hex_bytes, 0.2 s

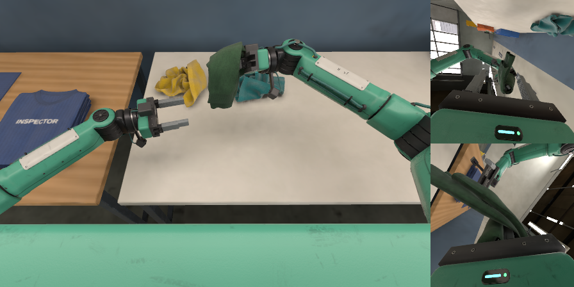R 6 356 462, -97 -1 -23, 17 -69 -70, 6. L -96 457 400, 97 0 23, -23 0 97, 72. Base. Head 0 57. Camera 664, 0 84 54, 100 0 0

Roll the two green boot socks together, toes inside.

7E48117F6802802656F2A7F8808803800800800508800800800800800
